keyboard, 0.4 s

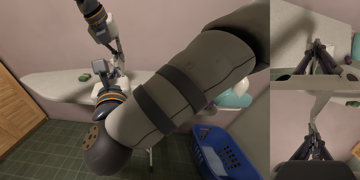R -66 121 290, -13 -7 99, -98 19 -12, 2. L -64 108 409, 30 84 46, 94 -33 -2, 3. Camera 1151, 0 57 82, 100 0 0

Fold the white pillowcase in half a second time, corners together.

R> d35 f1 s3 k1 e4 j13 x2 L> d36 r2 s4 i3 e1 j8 x3
